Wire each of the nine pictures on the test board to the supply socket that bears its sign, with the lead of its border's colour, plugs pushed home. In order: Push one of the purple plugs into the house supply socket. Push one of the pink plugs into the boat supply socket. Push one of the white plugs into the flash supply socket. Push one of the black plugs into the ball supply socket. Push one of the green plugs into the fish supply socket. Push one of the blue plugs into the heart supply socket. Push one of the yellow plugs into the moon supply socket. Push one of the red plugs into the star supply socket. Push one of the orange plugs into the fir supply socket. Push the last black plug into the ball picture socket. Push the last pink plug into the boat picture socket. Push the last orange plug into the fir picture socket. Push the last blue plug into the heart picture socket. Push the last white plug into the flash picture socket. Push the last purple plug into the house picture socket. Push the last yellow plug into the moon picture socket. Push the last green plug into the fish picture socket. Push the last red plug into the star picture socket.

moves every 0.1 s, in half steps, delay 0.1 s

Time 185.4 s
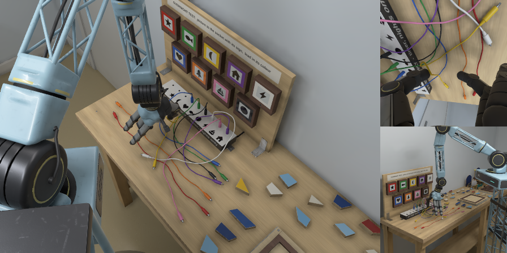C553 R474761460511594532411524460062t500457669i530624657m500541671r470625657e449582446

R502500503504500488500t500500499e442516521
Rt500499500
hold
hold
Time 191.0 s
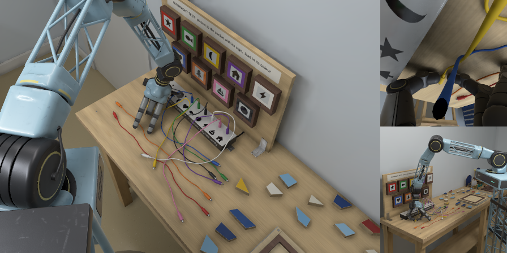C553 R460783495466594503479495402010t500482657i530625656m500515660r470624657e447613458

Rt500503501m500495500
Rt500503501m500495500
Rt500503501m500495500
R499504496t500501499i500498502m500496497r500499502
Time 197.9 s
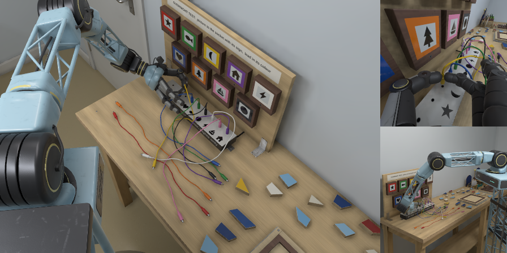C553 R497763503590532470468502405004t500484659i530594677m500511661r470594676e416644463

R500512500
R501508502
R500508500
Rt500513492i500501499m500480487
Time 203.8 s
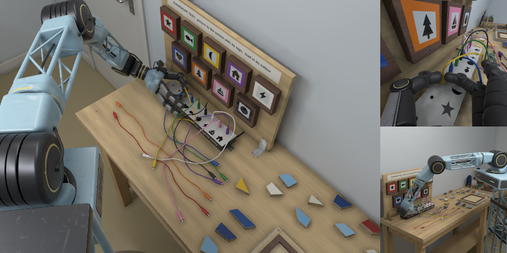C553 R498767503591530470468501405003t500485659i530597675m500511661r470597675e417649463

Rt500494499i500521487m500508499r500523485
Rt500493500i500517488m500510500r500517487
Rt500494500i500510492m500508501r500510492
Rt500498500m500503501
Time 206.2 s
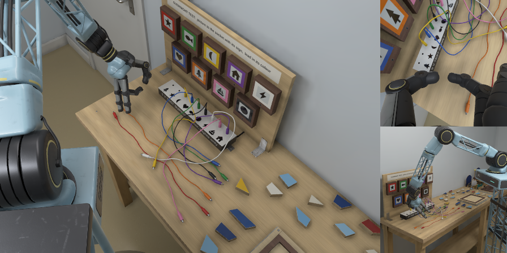C553 R453753497552585494443529423018t500478658i530625657m500519660r470625657e404588452

R439506473534520554500
R439508473532522556500
R438520472529522555500
R438532472526522554500
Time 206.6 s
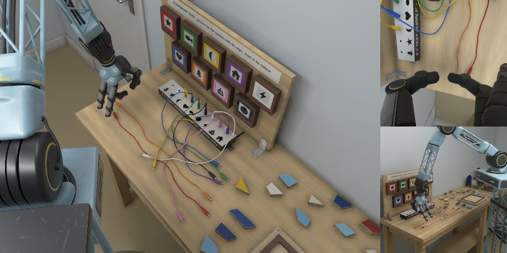C553 R437755491514598513421519441017t500478658i530625657m500519660r470625657e418577447

R439548473523520552500
R447556478519516547500
R459554482515512538500
R471542488510508527500
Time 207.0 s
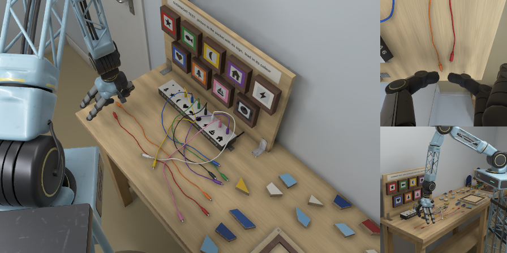C553 R426764487489596525412502453017t500478658i530625657m500519660r470625657e436584450

R484526494
R495516496502500506500
hold
hold
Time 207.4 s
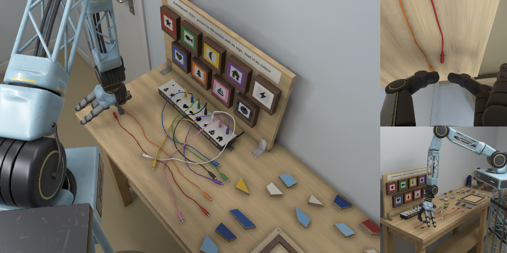C553 R423769486481594529411496455017t500478658i530625657m500519660r470625657e441589451

hold
hold
R504512495
R508526490
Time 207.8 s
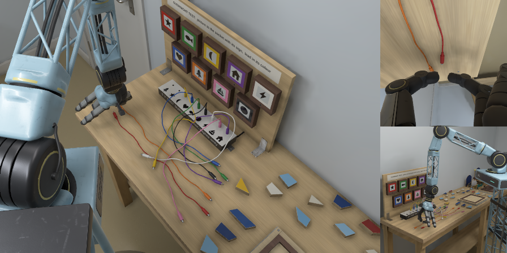C553 R423769486481594529411496455017t500478658i530625657m500519660r470625657e441589451

R511544483498502501500
R509550482
R509550484
R506540491
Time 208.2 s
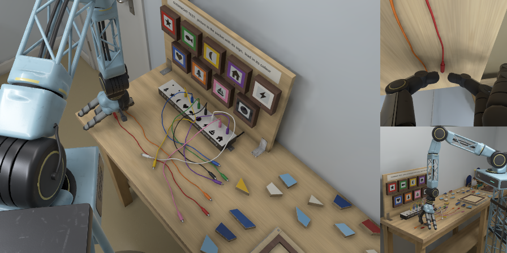C553 R425778483480594528411495456017t500478658i530625657m500519660r470625657e442598455

R502528496
R502518499
R500510500
Re506506501
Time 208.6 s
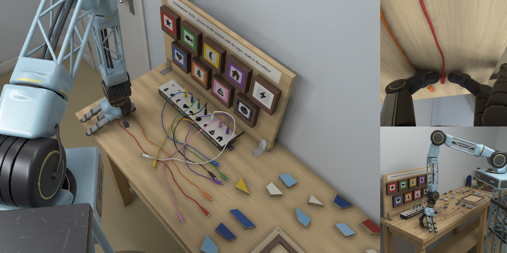C553 R425783482481594528411495455017t500479657i530625657m500519660r470625657e441602456

hold
hold
Rm500498500
Rt500503501m500495500
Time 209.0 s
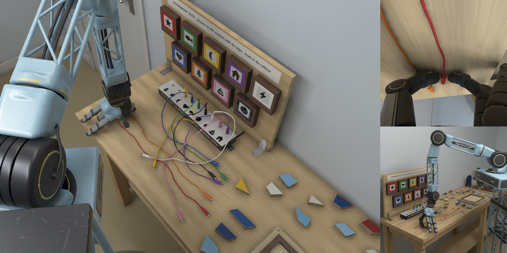C553 R425783482481594528411495455016t500479657i530625657m500519660r470625657e441602456

hold
Rt500503501m500495500
Rt500503501m500495500
Rt500503501m500495500
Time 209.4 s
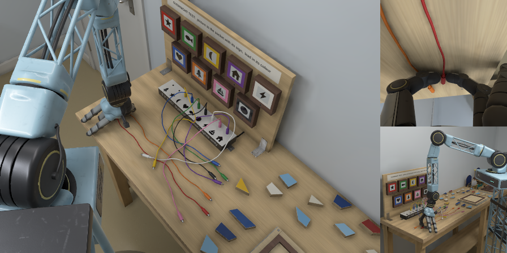C553 R426783482481594528411495456007t500482657i530625657m500513660r470625657e441602456

Rt500503501m500495500
Rt500499500m500498499
Rt500501499i500497502m500495497r500496504
Rt500502499i500495504r500493506
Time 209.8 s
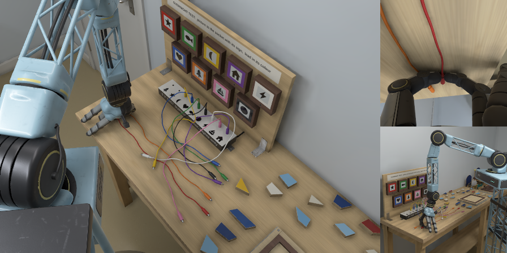C553 R425783482481594528411495455005t500483657i530625657m500511660r470625657e441602456

R499504498t500504499i500493506m500493497r500493506
Rt500505499i500492506r500494505
R499502498m500492496r500494505
R499496498t500506498i500492506m500491495r500495504
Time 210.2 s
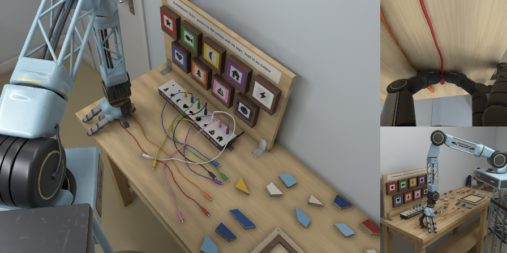C553 R425783482481594528411495455005t500482657i530620661m500510660r470617664e442602456

R500488500
R501470502t500507497i500492506m500489494
R503456501i500492506m500488494r500498501
R500466500t500506497i500492505m500490494r500497502
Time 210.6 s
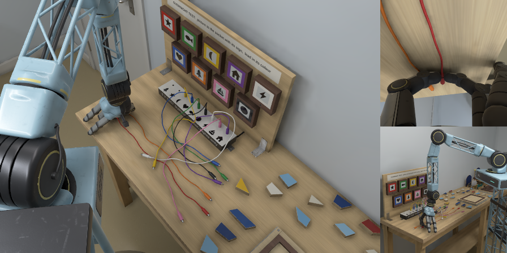C553 R425779482481594528411495456004t500483657i530613666m500511660r470613667e442597454

Rt500504498i500492505m500493496r500497502
Ri500492505r500494504
Ri500492505r500495503
Ri500494503
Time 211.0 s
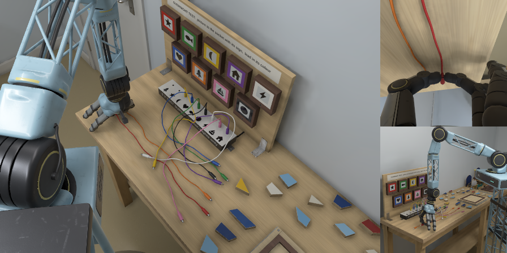C553 R425776482481594528411495456004t500483658i530603673m500510661r470607670e442595454

R503494501501498497500t500507497i500498500m500489494
R507486503496496491500t500509495i500499500m500485491r500498501
R514468507491492479500i500498501r500497501
R525450512488488467500t500511494i500497502m500482489r500497502
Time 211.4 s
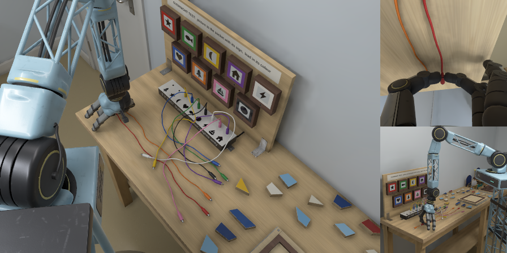C553 R427773483486596525412499453004t500483658i530599675m500510661r470603673e437591453

R534440518483482456500t500512493m500480487r500496502
R540436521477480451500t500513493i500499500
R547440527472478447500i500502499m500479486r500500499
R554446531469478446500t500514492i500504498m500478485r500501499
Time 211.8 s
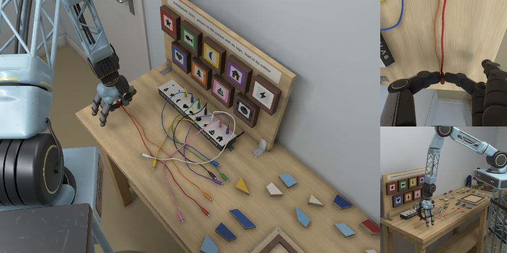C553 R434762486510599514420516442004t500483658i530596676m500511661r470599675e414581450

R556456535467478443500i500505497m500477484r500502499
R561462538465478444500t500515491i500504498e417542509
R561466538461478444500m500476483r500501499e432560516
R564468539457480447500e448574523
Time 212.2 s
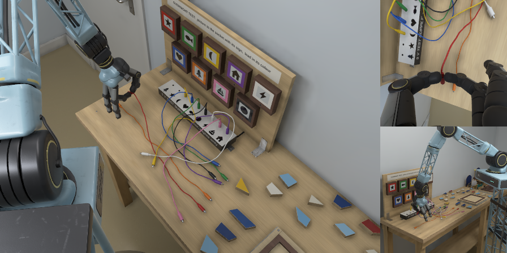C553 R447753493544589496440527425004t500484658i530602673m500511661r470602673e400587451

R566474538459482448500t500516490m500475482e458590528
R571480539457484449500e469604530
R578488542457486454500i500498501m500473481r500499501
R588500542460488457500e513626534
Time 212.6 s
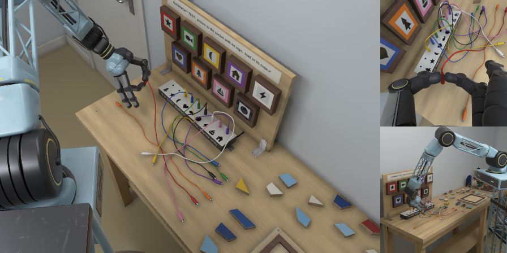C553 R461747500573566480458519411004t500484658i530602673m500511661r470602673e395606457

R595514542463490462500t500517489i500498501m500472480r500498501
R596528537466492467500t500518488i500498501m500472478r500498501
R590536534472494473500
R576544524480496477500i500498501m500470477r500498501
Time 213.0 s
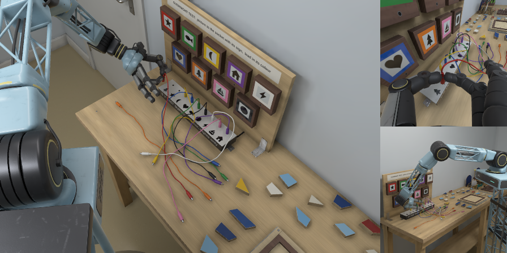C553 R480750508587541471467504406004t500484658i530600674m500511661r470600674e402632462

R558544515487496484500
R535538506t500519487i500497501m500469476r500497501
R516526502498498497500t500521486m500468475
R504516499t500518489i500496502m500472480r500496502
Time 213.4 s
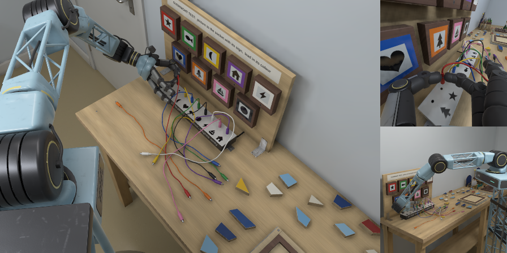C553 R490758511590530469468499405004t500484658i530597675m500511661r470597675e407648462

Rt500515491i500493503m500476484r500493503
R502502499t500511494i500493503m500481488r500493503
Ri500497501m500482489r500497501
R500500500i500501499r500501500
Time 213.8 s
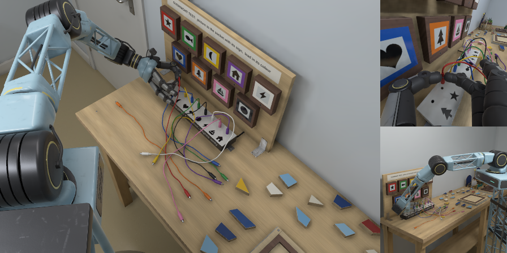C553 R491759511590530470468499405004t500484659i530590678m500511662r470591678e407649462

hold
Ri500503499r500503499
hold
R501506497503498501500
R501516497510496501500
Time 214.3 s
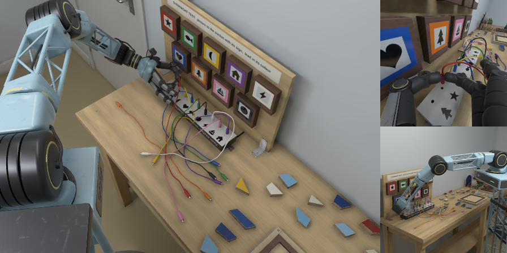C553 R491760511591530470469500405004t500484659i530594677m500511662r470593677e407649462

R498522497512496499500
R497522499t500512493i500501500m500480487
R500518500m500481488
R500514500t500511493
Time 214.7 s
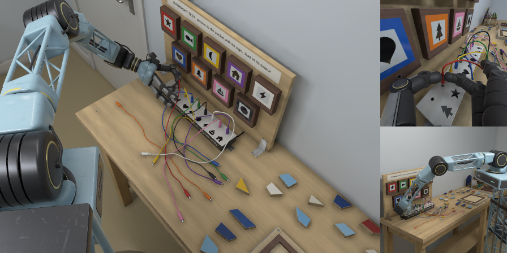C553 R491764511591531473470505405004t500484659i530595677m500511662r470594677e406651462

R500510500
R500510500
R500508500
Rt500512493m500480487
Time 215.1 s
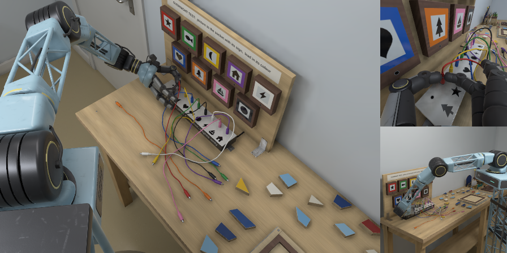C553 R491766511591531473470505405004t500484659i530595677m500511662r470594677e406652462

Rt500514492m500477485
Rt500516490m500474482
Rt500518488m500472479
R500506500t500520486m500468475
R500510500t500521485m500467473
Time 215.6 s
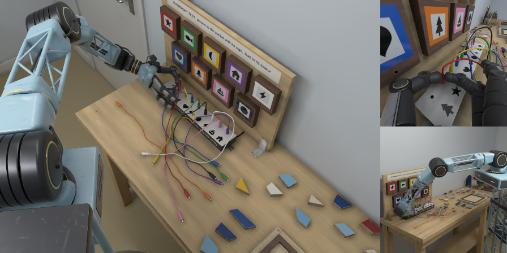C553 R491766511591532473471505405004t500484659i530595677m500511662r470594677e406653462

R499514498
R500518500
R502516499
hold
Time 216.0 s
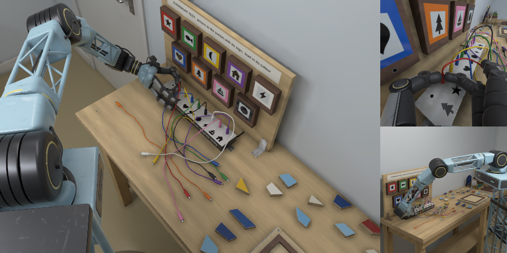C553 R491767511591531473470505405004t500484659i530595677m500511662r470594677e406654462

R502508499
R500504500
R500502500
hold
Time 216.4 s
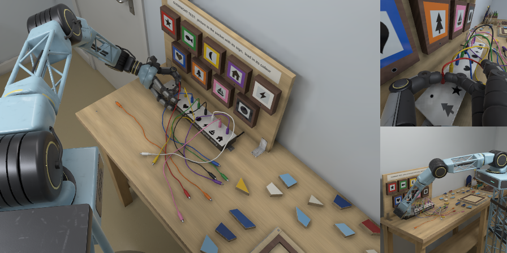C553 R491767511591532473471505405004t500484659i530595677m500511662r470594677e406654462

hold
Rt500519487i500503498m500470477r500504498
Rt500510493i500514492m500483487r500515492
Rt500498498i500520489m500501496r500521488
Rt500494500i500521487m500508498r500518489
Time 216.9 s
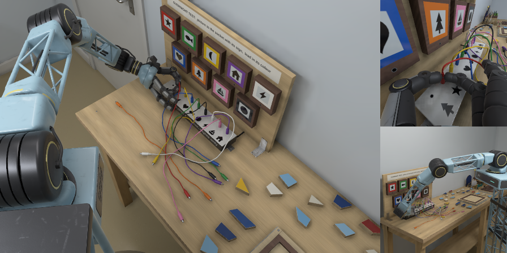C553 R491767511591532473471505405004t500484658i530608670m500511661r470607670e406654462

Rt500494500i500515489m500509499r500516489
Ri500507494r500512491
Rt500498500i500505495m500503501
Ri500505496
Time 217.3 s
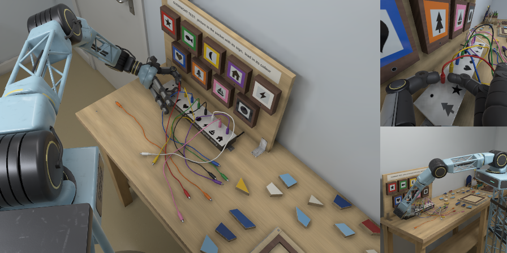C553 R491767511591532473471505405018t500479658i530620661m500520660r470624658e406654462

hold
R499498498m500499500
R497498499
R496496501
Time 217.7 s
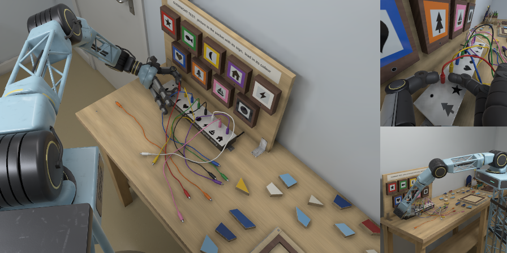C553 R491767511591532473471505405018t500478658i530623659m500519660r470625657e406654462

R492494503
R484490506
R467484508502500503500
R448476508507500507500
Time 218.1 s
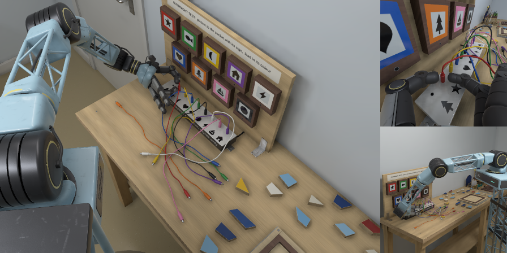C553 R488766512591532473471505405018t500478658i530623659m500519660r470625657e404652462

R434468505512502514500e461430499
R426462501518502524500
R421460497521504532500
R427462491524506537500
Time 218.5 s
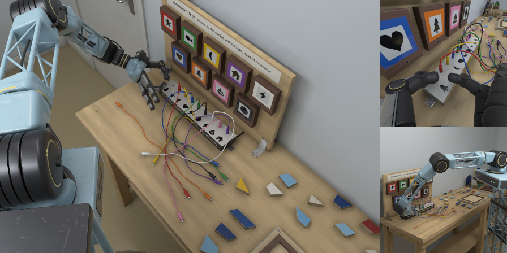C553 R472759513585548478469512406017t500478658i530623659m500519660r470625657e397632461

R433468489524506539500
R436472487527508544500
R434476484530510549500
R435484481531512554500
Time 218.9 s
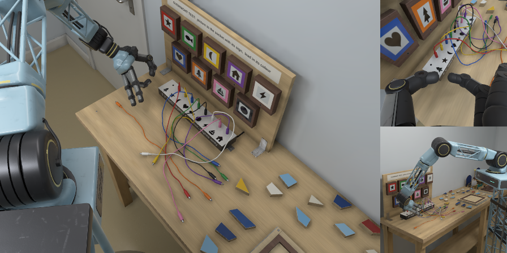C553 R460754510569571485461518410017t500478658i530623659m500519660r470625657e401605457

R437494482531514558500
R443500480530514559500
R449502481529514558500
R452506482525514556500
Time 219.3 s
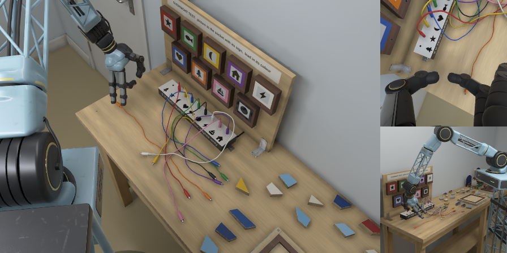C553 R446753507536593498446519418017t500478658i530623659m500519660r470625657e417586452

R456512484521512551500
R462518487518510546500
R462524487515510545500
R462536487514510543500
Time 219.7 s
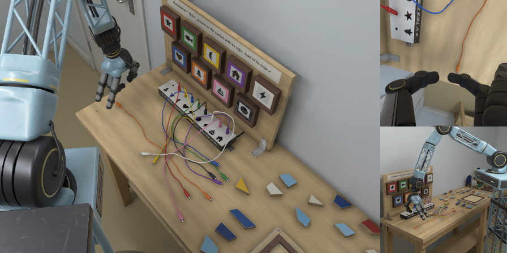C553 R436756504505599511434511426017t500478658i530623659m500519660r470625657e440582448

R464546485514510543500
R465550487513508537500
R472548490509506532500
R481538493507504522500
